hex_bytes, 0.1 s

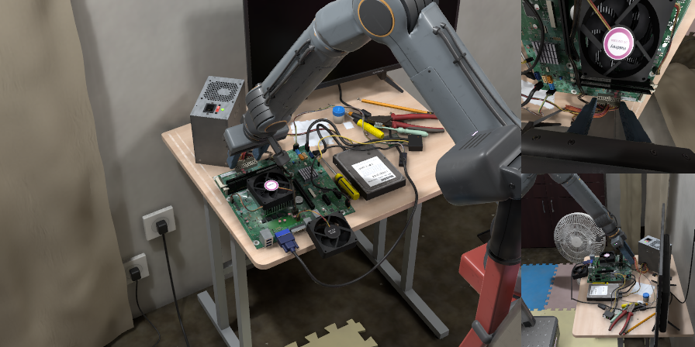R -86 1265 1466, -22 86 46, -90 -1 -43, 51. Camera 1312, -3 67 74, 100 4 0

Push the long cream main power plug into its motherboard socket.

8057FF7FC8177F7801AE1
